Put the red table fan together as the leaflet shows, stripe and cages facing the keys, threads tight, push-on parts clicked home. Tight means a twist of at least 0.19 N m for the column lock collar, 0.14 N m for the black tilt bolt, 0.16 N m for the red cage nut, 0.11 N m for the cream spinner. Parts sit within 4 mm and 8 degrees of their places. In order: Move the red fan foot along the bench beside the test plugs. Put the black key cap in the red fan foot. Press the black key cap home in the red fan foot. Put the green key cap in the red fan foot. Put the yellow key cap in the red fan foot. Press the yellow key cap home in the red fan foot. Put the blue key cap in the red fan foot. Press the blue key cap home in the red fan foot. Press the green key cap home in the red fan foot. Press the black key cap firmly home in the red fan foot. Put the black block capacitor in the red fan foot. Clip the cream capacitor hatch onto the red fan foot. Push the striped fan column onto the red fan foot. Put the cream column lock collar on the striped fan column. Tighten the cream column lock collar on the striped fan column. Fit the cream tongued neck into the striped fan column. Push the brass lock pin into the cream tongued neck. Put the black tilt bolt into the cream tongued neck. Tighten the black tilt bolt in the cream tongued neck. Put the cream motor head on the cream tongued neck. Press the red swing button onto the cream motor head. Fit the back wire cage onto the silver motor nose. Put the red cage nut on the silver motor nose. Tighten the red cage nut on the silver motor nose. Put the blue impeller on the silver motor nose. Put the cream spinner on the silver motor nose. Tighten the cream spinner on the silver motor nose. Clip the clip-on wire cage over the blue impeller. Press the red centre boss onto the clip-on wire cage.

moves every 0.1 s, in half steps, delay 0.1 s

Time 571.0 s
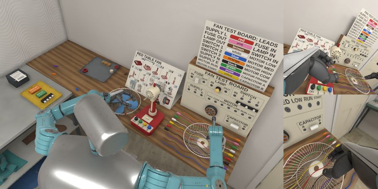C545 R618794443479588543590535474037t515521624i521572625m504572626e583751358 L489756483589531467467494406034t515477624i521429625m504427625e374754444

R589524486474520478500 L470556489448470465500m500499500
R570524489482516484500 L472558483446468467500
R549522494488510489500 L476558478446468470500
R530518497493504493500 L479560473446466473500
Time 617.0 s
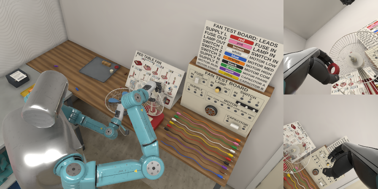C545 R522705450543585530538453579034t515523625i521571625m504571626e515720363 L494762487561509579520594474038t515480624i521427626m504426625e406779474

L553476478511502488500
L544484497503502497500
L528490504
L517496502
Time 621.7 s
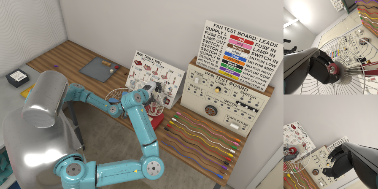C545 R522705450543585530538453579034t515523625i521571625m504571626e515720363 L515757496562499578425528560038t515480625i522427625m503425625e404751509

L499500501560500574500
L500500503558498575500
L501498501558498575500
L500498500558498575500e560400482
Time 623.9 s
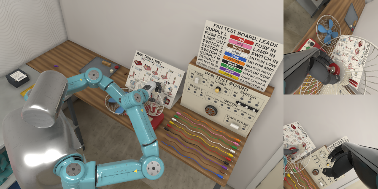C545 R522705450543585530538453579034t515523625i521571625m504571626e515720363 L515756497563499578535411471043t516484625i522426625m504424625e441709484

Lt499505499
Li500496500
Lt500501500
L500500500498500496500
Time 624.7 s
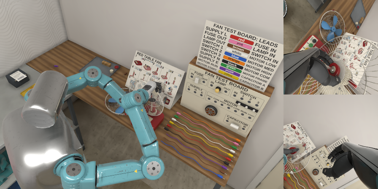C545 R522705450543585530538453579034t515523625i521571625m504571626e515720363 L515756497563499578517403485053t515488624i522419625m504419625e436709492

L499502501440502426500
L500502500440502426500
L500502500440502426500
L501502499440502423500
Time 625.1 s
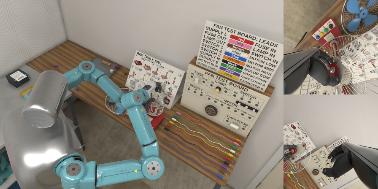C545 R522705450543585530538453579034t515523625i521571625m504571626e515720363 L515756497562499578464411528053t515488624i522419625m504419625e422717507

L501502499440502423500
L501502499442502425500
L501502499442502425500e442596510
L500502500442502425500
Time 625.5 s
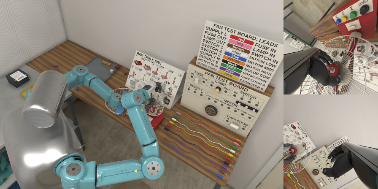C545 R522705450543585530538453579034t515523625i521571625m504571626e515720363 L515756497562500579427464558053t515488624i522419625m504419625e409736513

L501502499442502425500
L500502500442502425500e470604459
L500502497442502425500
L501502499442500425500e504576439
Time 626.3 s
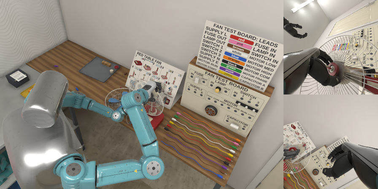C545 R522705450543585530538453579034t515523625i521571625m504571626e515720363 L516756497563500578462587531053t515488624i522419625m504419625e409768491

L500500497440500426500
L501498499442500427500
L501500499449500437500
L499500499461500451500e545484449
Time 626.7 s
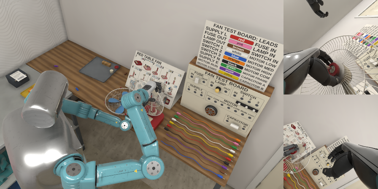C545 R522705450543585530538453579034t515523625i521571625m504571626e515720363 L516756496563499577514598489053t515488624i522419625m504419625e421769474

L499500499476498473500
hold
hold
hold
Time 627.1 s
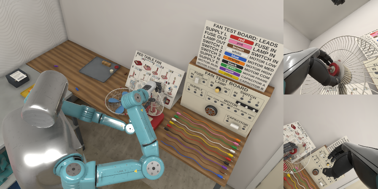C545 R522705450543585530538453579034t515523625i521571625m504571626e515720363 L516756496563499578531592476053t515488624i522419625m504419625e424768470

Lt500497500i499503500m500503500
Lt500495500i499505500m500505500
Lt500495500m500505500
Lt500496500i500505500m500505500
Lt500496500i500505500m500505500
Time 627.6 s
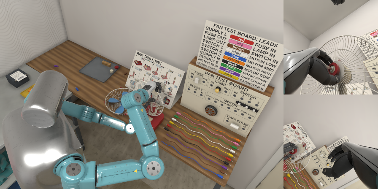C545 R522705450543585530538453579034t515523625i521571625m504571626e515720363 L516756496563500578531592476044t515483624i521424625m504424625e424768470

Lt500496500i500499500m500502500
Lt499500500i500499500m500499500
Lt500497500i500503500m500502500
Lt500493499i500507499m500504499
Lt501489498i500509499m501505499
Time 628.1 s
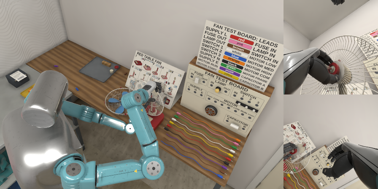C545 R522705450543585530538453579034t515523625i521571625m504571626e515720363 L516756496563500578531592476040t515480624i521425625m504425626e424768471

L500502500503500503500
L501502501516500518500t500489498i500509499m500506499
L501502501531500537500
L500502500543500556500
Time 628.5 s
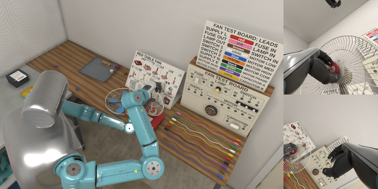C545 R522705449543585530538453579034t515523625i521571625m504571626e515720363 L516756496562499578518598487038t516479624i521426626m504426626e421768475

L501502501554500568500e445498583
L501504501560500574500
L500504503561500575500
L499504501561500575500e451470577
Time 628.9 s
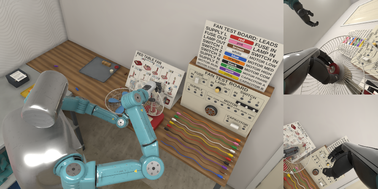C545 R522705450543585530538453579034t515523625i521571625m504571626e515720363 L516756496562499578466590528038t515479624i521426626m503426626e409767492

L500504503560500574500
L500502503558500575500e473450562
L500502503558500575500
L500502503561500575500e504420552
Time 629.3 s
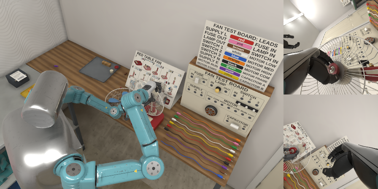C545 R522705450543585530538453579034t515523625i521571625m504571626e515720363 L516756497563499578428539558038t514480624i521427626m503426626e403757506

L500500503561500575500
L500500503558498575500
L500500503558498575500e549390518
L501500501560498577500
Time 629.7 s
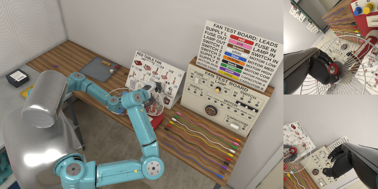C545 R522705450543585530538453579034t515523625i521571625m504571626e515720363 L515756497563499578426469559038t515481624i521427626m503427626e409735513

L500500503560498577500
L499500501560498577500
L500500500560498577500
L501500501560496577500t502487498i499506499m501504499
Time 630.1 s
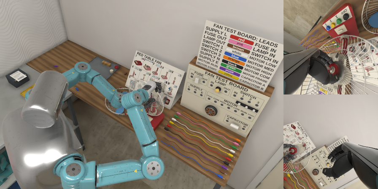C545 R522705450543585530538453579034t515523625i521571625m504571626e515720363 L515756497563499577460414531038t515481624i521428626m504427626e423716507

L500498500560496574500
L500498500560498574500
L503498500558498573500
L501500499551498563500
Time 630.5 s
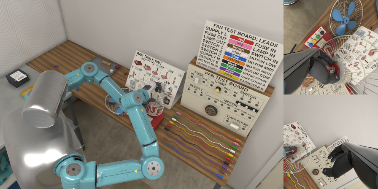C545 R522705450543585530538453579034t515523625i521571625m504571626e515720363 L515756497563499578513402488038t516481624i521428626m504427625e436709492

L501500499537498548500
L500500500521498527500
L500500500t499488498m500503499
hold
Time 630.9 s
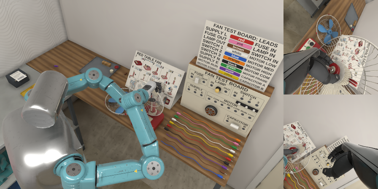C545 R522705450543585530538453579034t515523625i521571625m504571626e515720363 L515756497563499578535411471038t517481624i521427626m504427625e441709484

hold
Lt499493499i500503499m500502499
Lt501500500i500501500m501500500
Lt500501500i500499500m500499500
Lt500501500i500498500m500498500
Lt500502500i500498500m500498500
Lt500502500i500497500m500497500
Lt499506500i500493500m500493500
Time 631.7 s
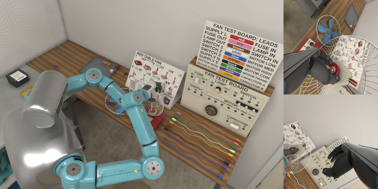C545 R522705450543585530538453579034t515523625i521571625m504571626e515720363 L515756497562499578535411471044t517484625i521425626m504425625e441709484

Lt499504500m500494500
hold
Li500499500m500499500
L500500500493500490500t499500500
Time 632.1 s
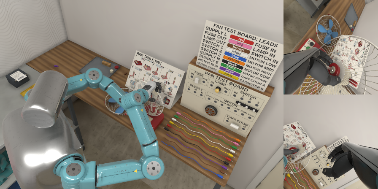C545 R522705450543585530538453579034t515523625i521571625m504571626e515720363 L515756497562499578535411471054t516488625i521419626m504418625e441709484

L500502500479500473500
L499502501463500452500
L499502501449502437500
L501502501442502427500
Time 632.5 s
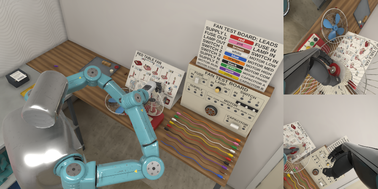C545 R522705450543585530538453579034t515523625i521571625m504571626e515720363 L515756497562499578510401490054t515488625i521419626m504418625e434710494

L500502500440502426500
L500502500440502426500
L501502499440502426500
L501502499439502425500
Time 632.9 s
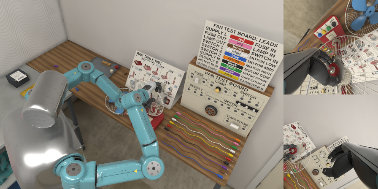C545 R522705450543585530538453579034t515523625i521571625m504571626e515720363 L515756497562499578457416533054t515488625i521419626m504418625e421720509

L501502499440502423500
L500502500442502425500
L500502500442502425500e446600499
L501502499442502425500
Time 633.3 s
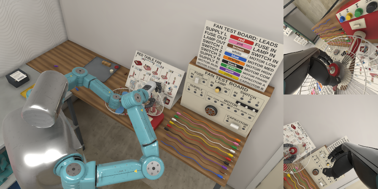C545 R522705450543585530538453579034t515523625i521571625m504571626e515720363 L515756497562500578425472560054t515488625i521419626m504418625e408740512

L501502499442502425500
L501504499442500425500e477600449
L501504499442500425500
L501502496443500423500e511566437
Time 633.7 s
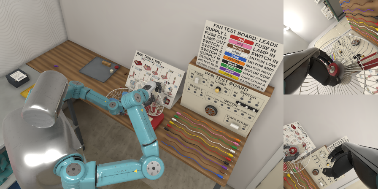C545 R522705450543585530538453579034t515523625i521571625m504571626e515720363 L516756497562501578429542556054t515488625i521419626m504418625e403760503

L500504497442500425500
L503500497440500423500
L500500497440500423500
L500498497442500425500
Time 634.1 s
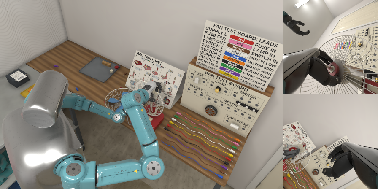C545 R522705450543585530538453579034t515523625i521571625m504571626e515720363 L516756497563500578468591525054t515488625i521419626m504418625e410769488

L500498497442500425500e562502421
L501498499446500432500
L501498499454500444500e553484443
L499500499469500463500
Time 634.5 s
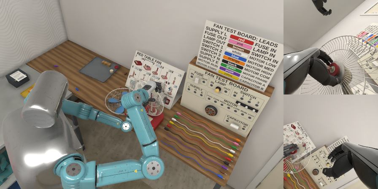C545 R522705450543585530538453579034t515523625i521571625m504571626e515720363 L516756496563499578520597486054t515488625i521419626m504418625e422769473

L500500500485500484500
hold
L500500500500498500500
L500500500
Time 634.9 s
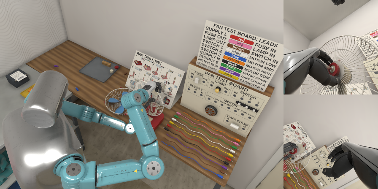C545 R522705450543585530538453579034t515523625i521571625m504571626e515720363 L516756496563499578531592476054t515488625i521419626m504418625e424768471

hold
hold
Lt500495500i500505500m500505500
hold
Lt500495500i500505500m500505500
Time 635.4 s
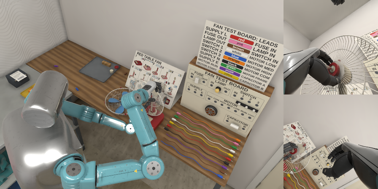C545 R522705450543585530538453579034t515523625i521571625m504571626e515720363 L516756496563499578531592476049t515486625i521421626m504421625e424768471

Lt500496500i500506500m500505500
Lt500496500i500506500m500505500
Lt500496500i500500499m500501500
Lt500498499i500503499m500501499
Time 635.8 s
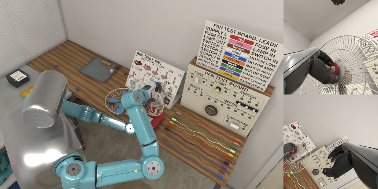C545 R522705450543585530538453579034t515523625i521571625m504571626e515720363 L516756496563499578531592476041t515481625i521424625m504425626e424768471

Lt500494499i500506499m500503499
Lt501490498i500510499m500505499
Lt501489498i500510499m500505499
L500502500507500510500e495498517
L500502500521500527500
L500502500537500548500
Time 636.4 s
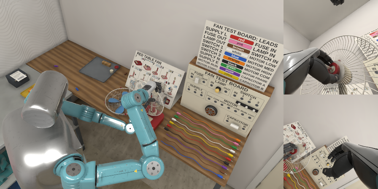C545 R522705450543585530538453579034t515523625i521571625m504571626e515720363 L516756496562499578526595480039t516480624i521426626m504426625e423768474

L500502500551500563500
L500504500558500573500
L501504501560500574500
L501504501561500575500e450472579
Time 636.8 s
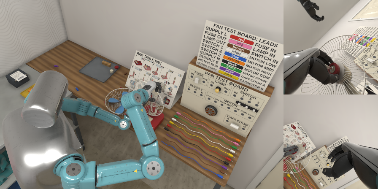C545 R522705450543585530538453579034t515523625i521571625m504571626e515720363 L516756497562499578479596518039t516480624i521426626m504426625e411767490

L500504500560500577500
L500504500558500575500e465454565
L500502503560500574500
L500502503561500575500e494430554
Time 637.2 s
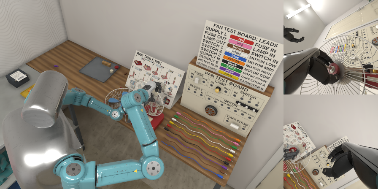C545 R522705450543585530538453579034t515523625i521571625m504571626e515720363 L516756497562499578435555552039t514480624i521426626m504426625e404757505

L500502500561500575500
L500502500558498575500e527400538
L500502503558498575500
L500502503560498577500
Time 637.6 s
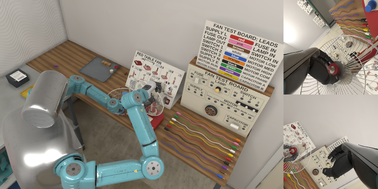C545 R522705450543585530538453579034t515523625i521571625m504571626e515720363 L516756497563499578423487562039t515481624i521427626m504427625e408737513

L499502501560498577500
L500500503560498577500e564402475
L500500503560496577500
L499500501558496575500
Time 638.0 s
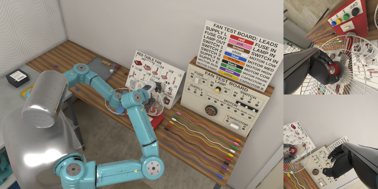C545 R522705450543585530538453579034t515523625i521571625m504571626e515720363 L515756497563498577448424540039t515481624i521427626m504427625e421717508

L500500500558496575500
L501500501560498577500
L501498501560498577500
L500498500554498568500
